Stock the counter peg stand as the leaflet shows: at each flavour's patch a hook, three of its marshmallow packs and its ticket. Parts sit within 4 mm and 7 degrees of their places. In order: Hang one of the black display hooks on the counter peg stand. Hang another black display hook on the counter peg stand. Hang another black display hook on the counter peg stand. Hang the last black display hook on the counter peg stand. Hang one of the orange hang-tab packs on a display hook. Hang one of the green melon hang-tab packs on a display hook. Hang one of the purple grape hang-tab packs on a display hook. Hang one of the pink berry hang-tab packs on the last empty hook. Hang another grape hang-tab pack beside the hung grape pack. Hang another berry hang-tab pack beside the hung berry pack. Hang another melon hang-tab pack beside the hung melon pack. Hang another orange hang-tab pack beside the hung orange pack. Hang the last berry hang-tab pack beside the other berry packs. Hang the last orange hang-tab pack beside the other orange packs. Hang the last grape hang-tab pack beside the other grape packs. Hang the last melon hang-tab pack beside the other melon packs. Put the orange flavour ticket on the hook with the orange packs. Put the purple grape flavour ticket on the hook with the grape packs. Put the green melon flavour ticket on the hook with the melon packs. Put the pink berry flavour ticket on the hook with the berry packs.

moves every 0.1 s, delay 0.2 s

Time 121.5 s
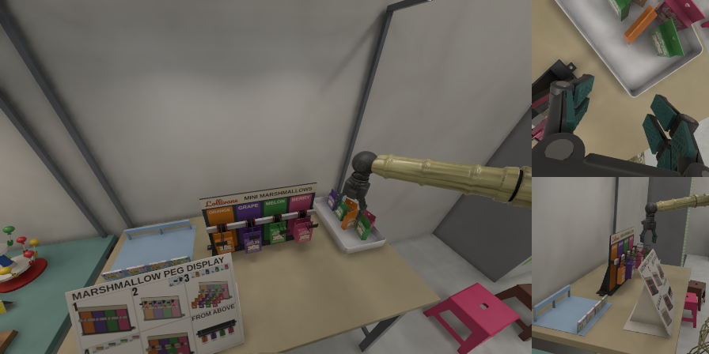C534 R594638394500600500568500427079e665555299

R543522512500528499500e506511493
R538523510500524500500
R529521508501517500500
R518516506501508499500
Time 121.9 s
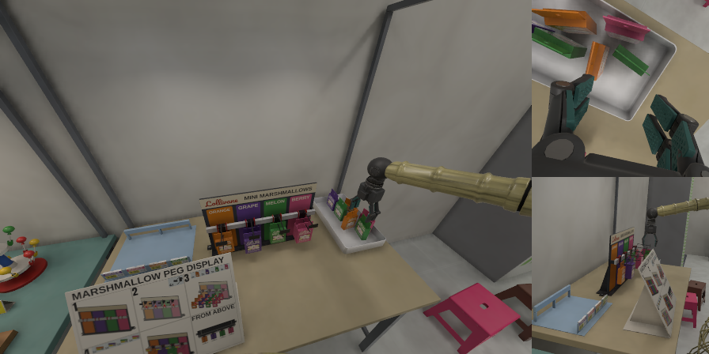C534 R613648399499600499533499405079e668560296

R508510503
R502504501
hold
R499499499500500500500
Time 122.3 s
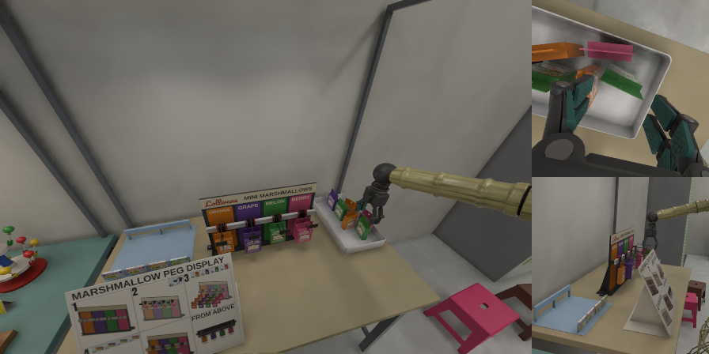C534 R619653401500600500526500403079e668561296

hold
R499500500500502500500
R499502501500504500500
R500506501500506500500
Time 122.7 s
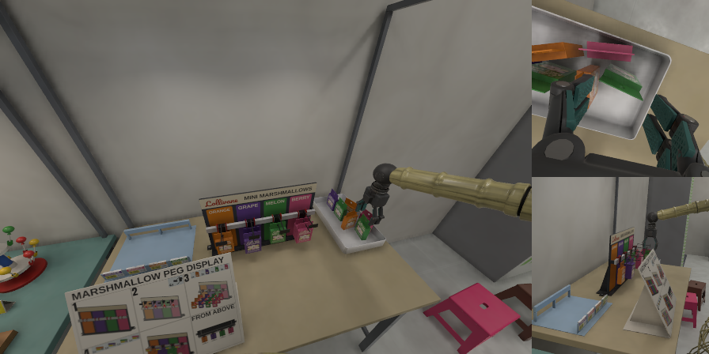C534 R619653401500600500524500403079e668561296

R500510501500509500500
R500513501500509500500
R499516501500507500500e499507504
R499516500e499508504
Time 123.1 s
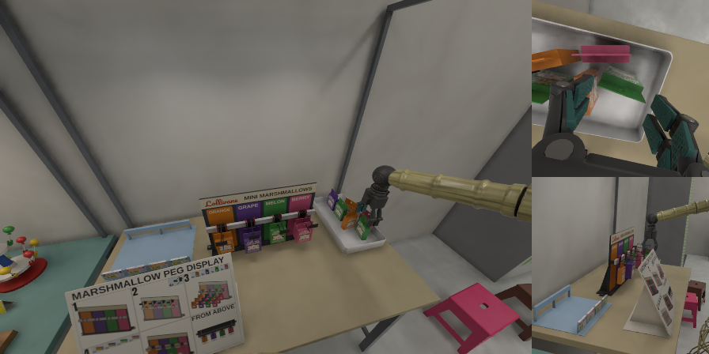C534 R619657401500600500513500401079e667562297

R499514500e499505503
R499508500501500500488e500504501
hold
R499500499
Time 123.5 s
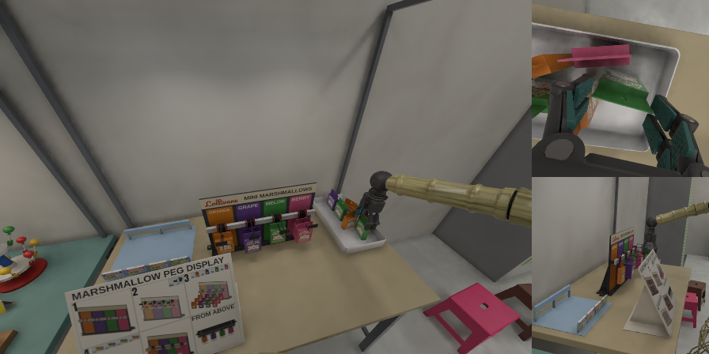C534 R619663401500600500510500401078e667564298

hold
R499494500
R500483500
R499469500
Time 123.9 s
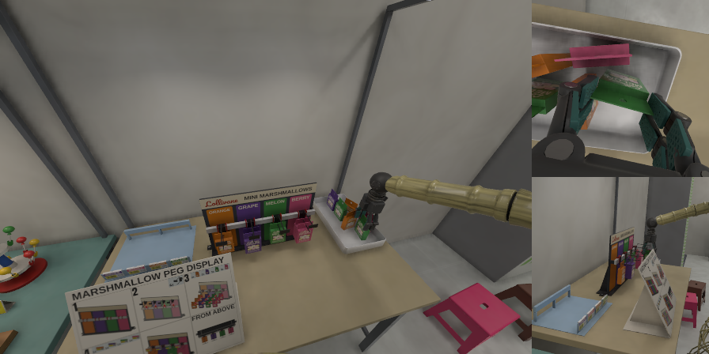C534 R619663401500600500510500400069e667564298

R499456499
R499453499e502489493
R499459500
R497470497
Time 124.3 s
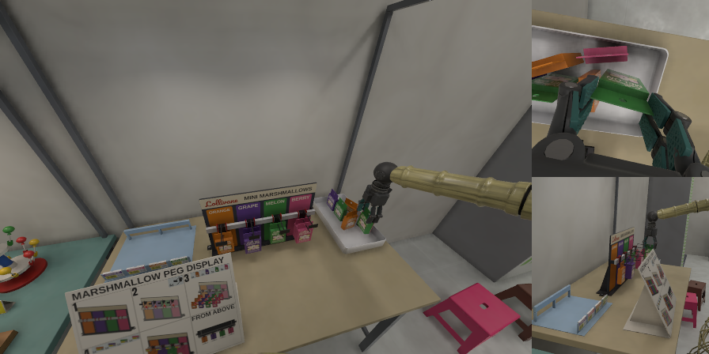C534 R619646401500600501510501401069e669559295

R492478493
R482483485500494500500
R470487475500486499500
R463490468500479499500e504500492
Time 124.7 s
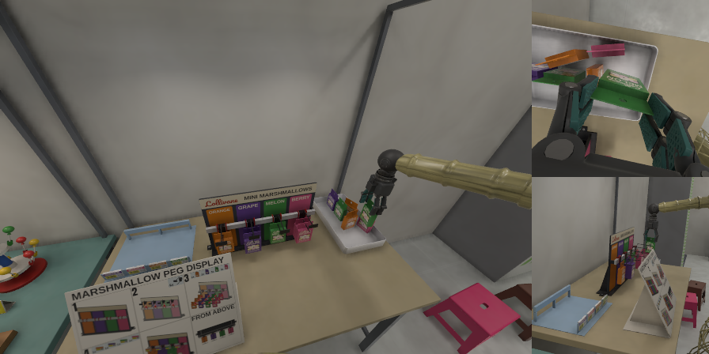C534 R615636398500600500513501401069e669556291

R460494466499476500500e504502493
R460496466499475500500e502500496
R460498465499474500500e501498497
R459498465500474500500e500498499
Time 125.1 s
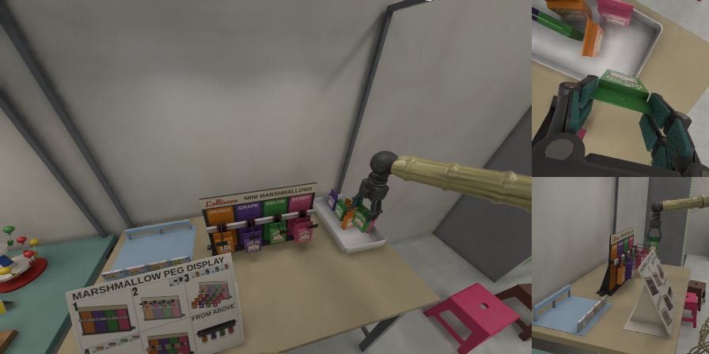C534 R599633384501600500546500411069e671556288

R458498465500474501500e498497502
R458498465499473501500e497496505
R459498466499474500500e494495509
R458498467499474500500e493494512
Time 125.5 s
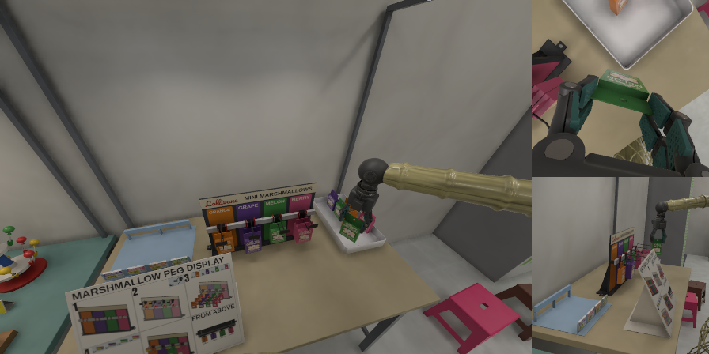C534 R581632369500600501577500436069e670554289

R457498467499474500500e491493515
R454497471499474501500e486490521
R452497477499474501500e480488528
R449497484500474500500e475485535
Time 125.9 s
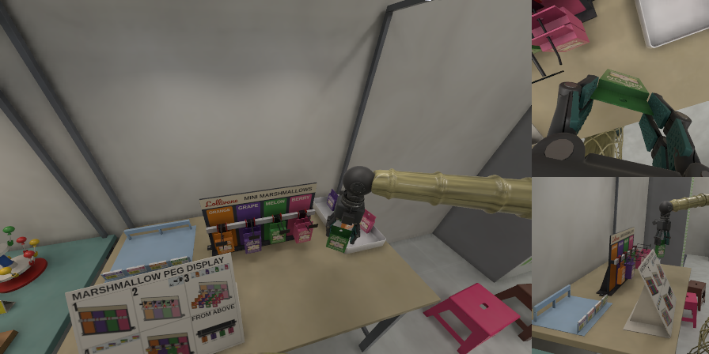C534 R563630355501600501595500470069e666551296

R447496492500474500500e467483541
R446496499499475500500e461485545
R447497504499478501500e459488543
R450500506500484501500e461491539
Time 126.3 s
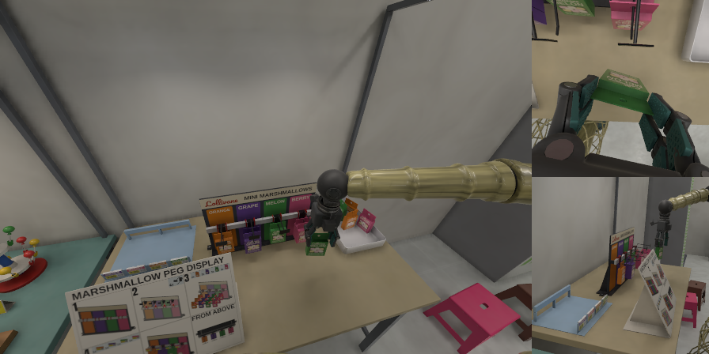C534 R541629350501600501600499509069e652544313

R457503505500492501500e464494533
R468507504e472498525
R479510503e482502517
R489508502
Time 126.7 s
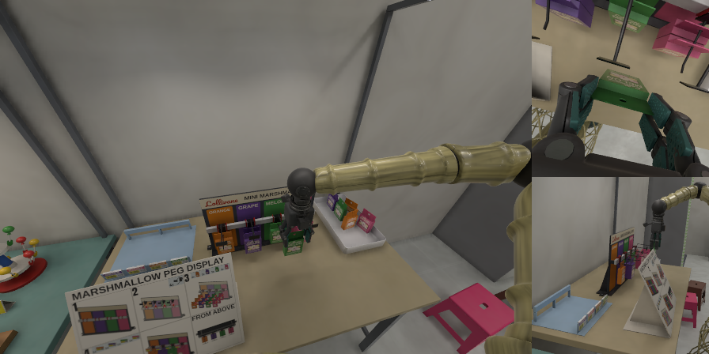C534 R522631352501600500597499524069e636541328

R496504501
hold
hold
R499509504
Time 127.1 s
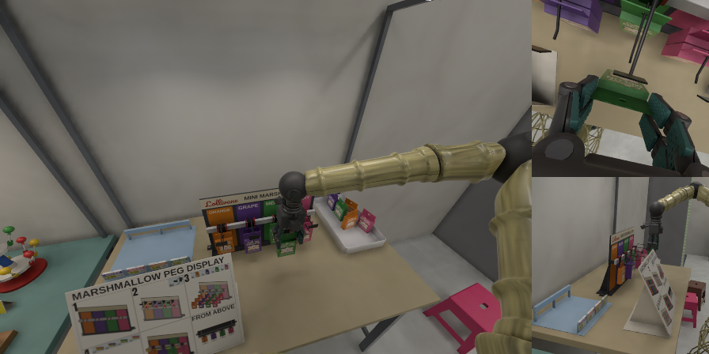C534 R519633352500600500597500524069e633541330

R498520507
R498525509e494514509
R497524511e492515510
R497519511e494511508
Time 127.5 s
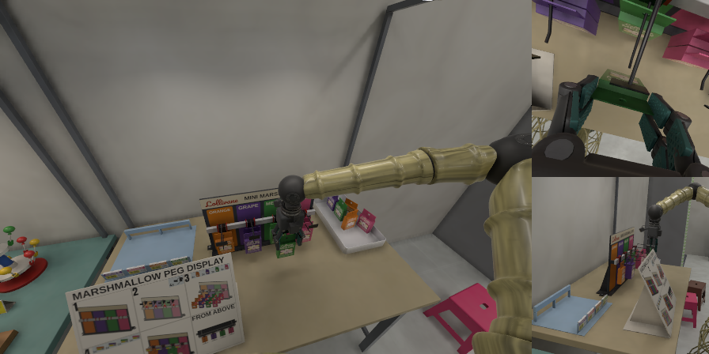C534 R519640355500600500597500524069e632545333

R497512511500500500500e495507506
R497508511e493506506
R497505513
R497504513
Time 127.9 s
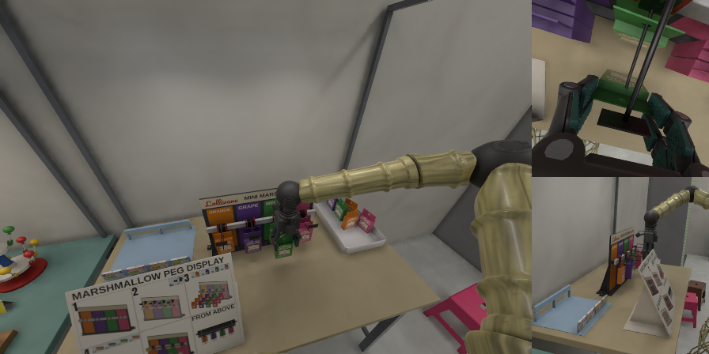C534 R518646360500600499597500523069e629549336

R497503514
R495502518
R494501522e491504507
R495501520e493505506
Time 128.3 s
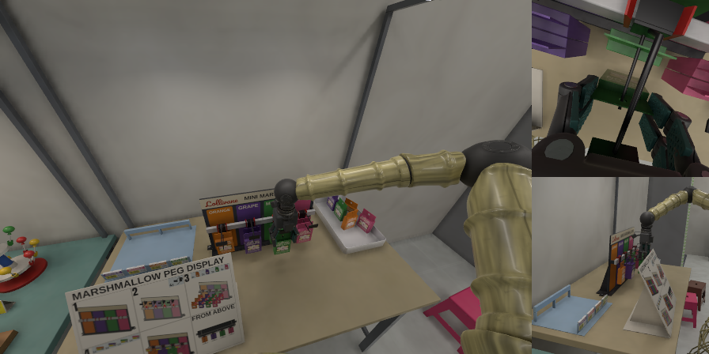C534 R516648367500600499597500524069e626549338

R497502513e495503504
R498501507e495502503
hold
hold
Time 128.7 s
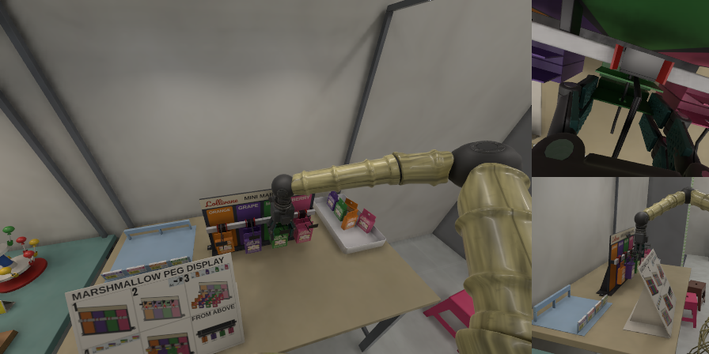C534 R514649373500600499597500524069e624551340

hold
R500499500500500500513
hold
hold
hold
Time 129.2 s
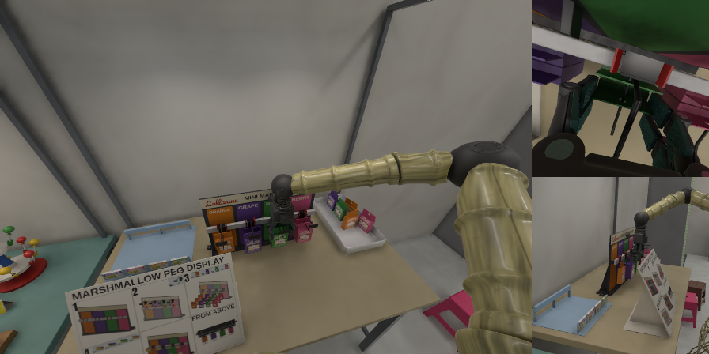C534 R514649373500600499597500524073e624551340

R500499499
R500492498
R500483497
R501477497
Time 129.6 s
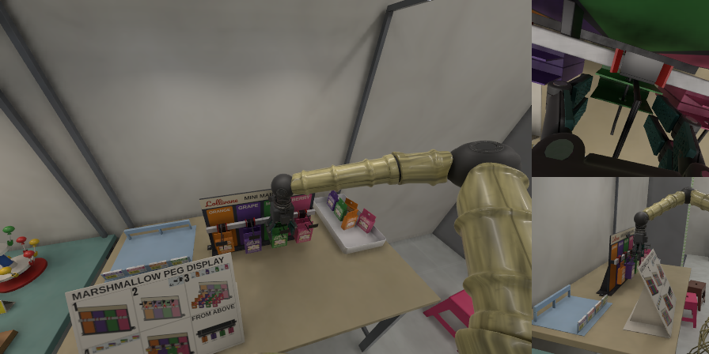C534 R515648373500600499597500524082e624550340

R503473498e505489493
R509464503e511487488
R518459507e516485483
R531464512500499500500e524489478
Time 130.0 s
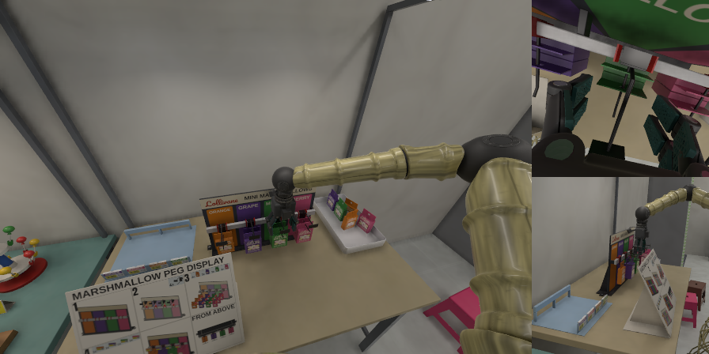C534 R516637372500600499597500524082e627544336

R540475515500498500500e529497476
R547487518500498500500e530504476
R550497520500498499497e529508477
R550502520500498499500e527510478
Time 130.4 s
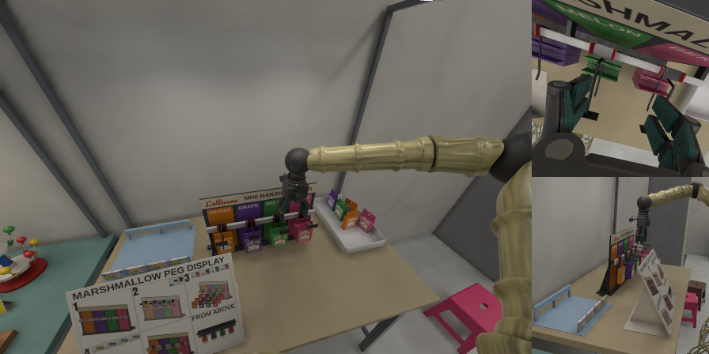C534 R530624378500600500597500525082e639542326

R549504519500498499500e525512479
R549507518500498500500e522511480
R548510518500498500500e520513482
R547512518501498499500e518512483
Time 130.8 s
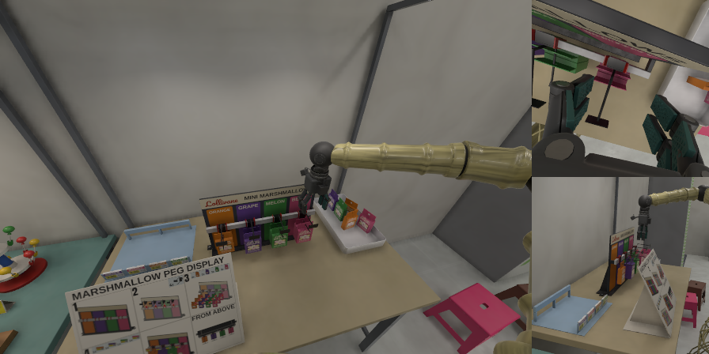C534 R552624387500600499596500528079e650547316

R547515518501498499500e516514485
R546516518501498500500
R546518518500498500500
R545520519500498499500
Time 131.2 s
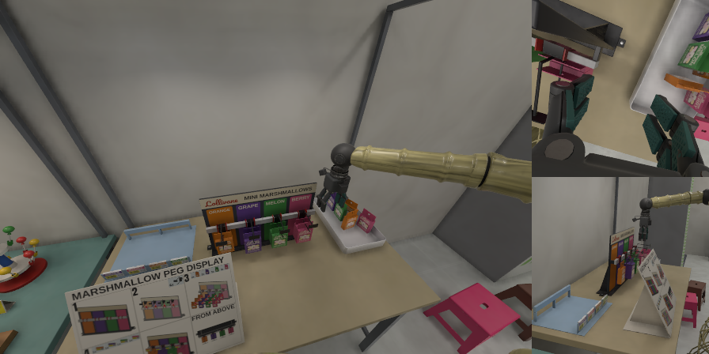C534 R573631395500600499595500532079e658553309

R545521519501498499500e508514493
R545523519501498499500e508515493
R543524518501498500500e506514495
R537525516501498500500e504511497
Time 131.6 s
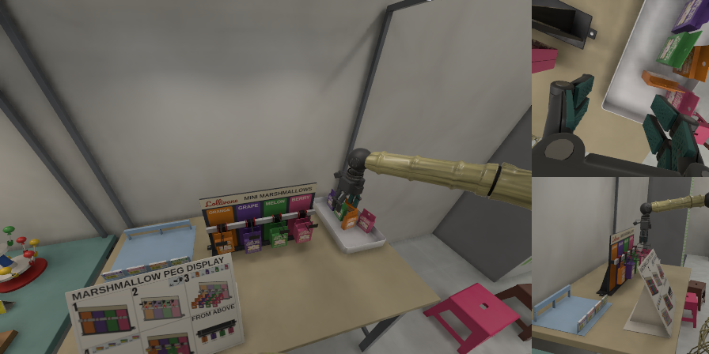C534 R594640403500600499594500535079e662559306

R531524513e502511500
R521520509e500510503
R511515505
R503508502
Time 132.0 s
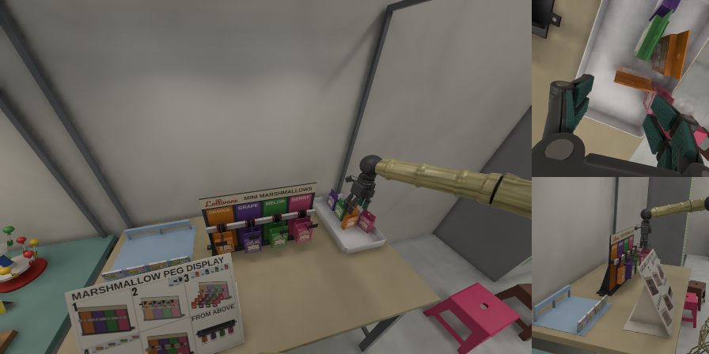C534 R610650410499600499593501537079e663563305

hold
hold
hold
hold
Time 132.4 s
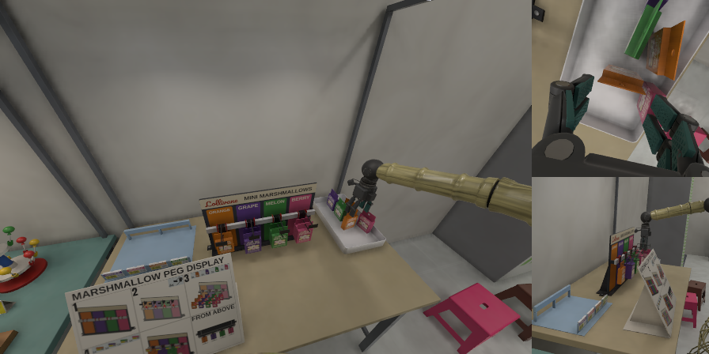C534 R611654411500600500593500537079e663564306

hold
hold
R499498500
hold
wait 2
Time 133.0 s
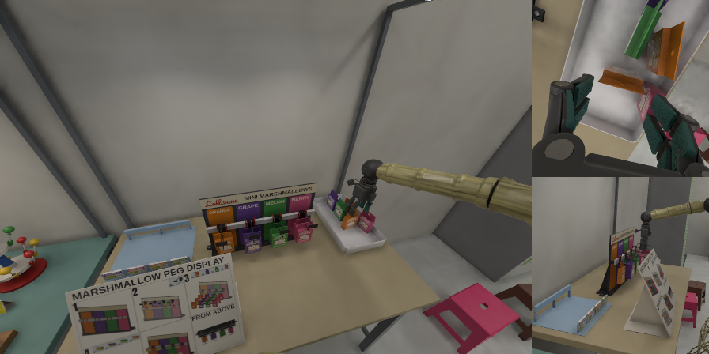C534 R611653411500600500593500537079e663564306

R499507499500499500500
R498514500
R499518500500499499500
R499518500
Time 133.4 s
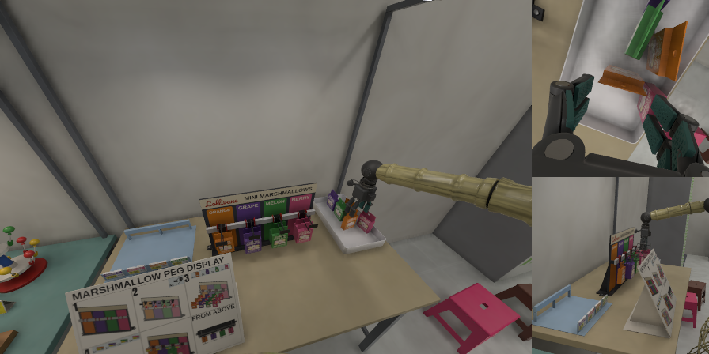C534 R611656411500600500593500538079e662565306

R499516499
R499512500
R500506500
hold
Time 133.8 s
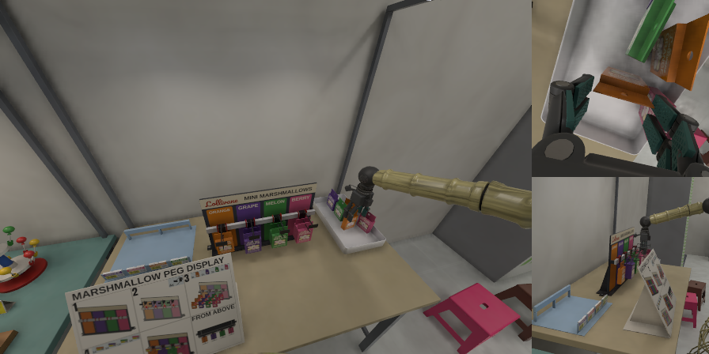C534 R611664411500600500592500538079e661567308

hold
R499499499500500500488
Re501503499
hold
hold
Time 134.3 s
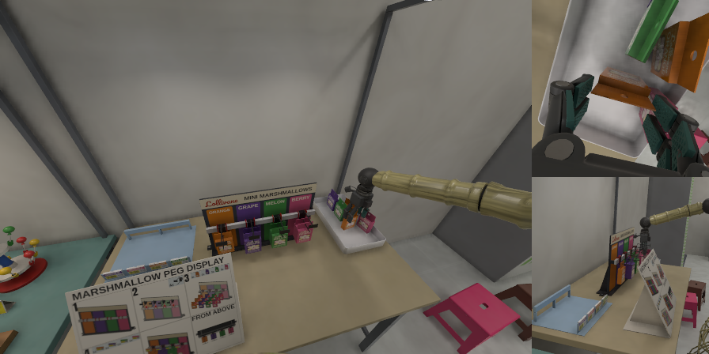C534 R611664411500600500592500538079e661567308

R500499500
hold
hold
hold
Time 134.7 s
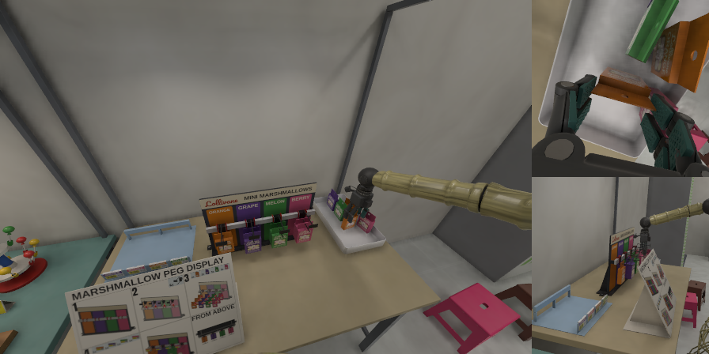C534 R611664411500600500592500538069e661567308

R499493500
R499483500
R499472499
R499464499e503491494
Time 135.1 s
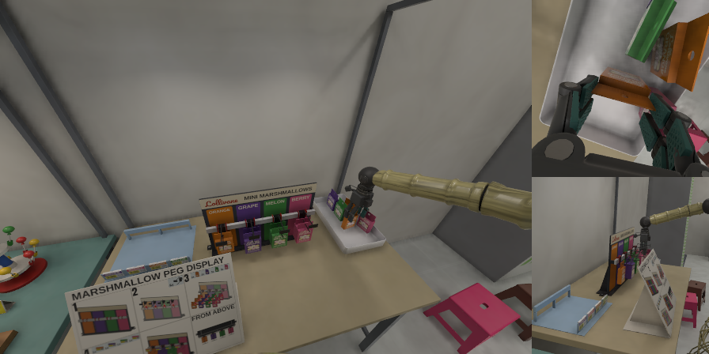C534 R611661411500600500592500538069e661566307

R498466498
R496475496
R489481489
R479481478499500500500
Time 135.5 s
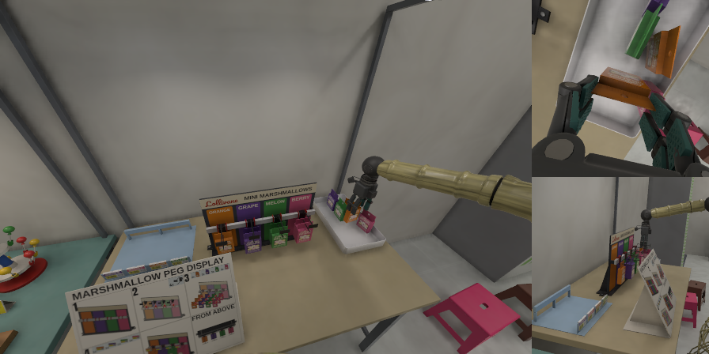C534 R610648410500600500592500538069e663562305

R471481468
R466483462498501500500e506496489
R465487461497502499500e505497491
R465489461e503495493
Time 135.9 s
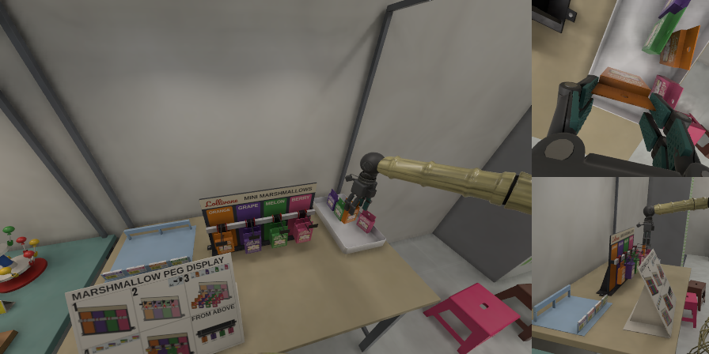C534 R599640398501600499593500537069e666559300

R464489461497501500500e502494495
R463489460497502500500e500494498
R462490461497502499500e498492501
R462491462497501499500e495492505
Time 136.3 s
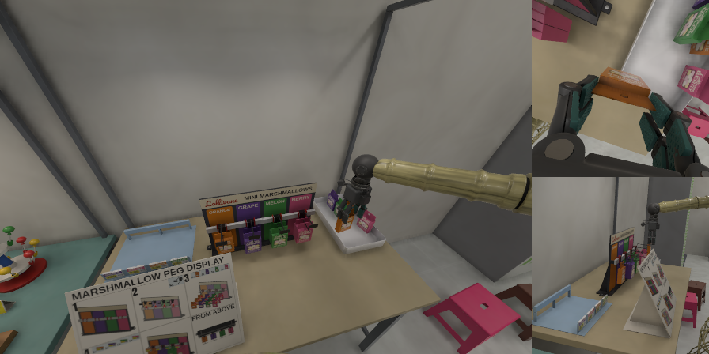C534 R584635381502600496594500535069e666557297

R461490464497501500500e493492508
R459490466497502500500e489489513
R456490469497502500500e486489518
R453490472497502500500e481487523
